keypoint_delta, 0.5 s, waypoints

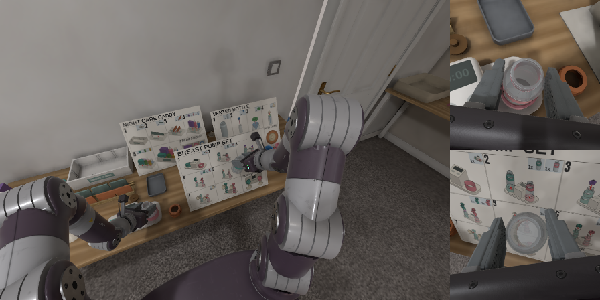R 62 551 486, -52 64 57, 74 -1 67, 49. L -335 711 359, 11 63 77, 99 0 -14, 50. Base. Camera 803, 0 71 70, 100 0 0

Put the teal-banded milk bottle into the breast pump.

R499500501506500505495501495 L500499501512502496486502499 B500500500
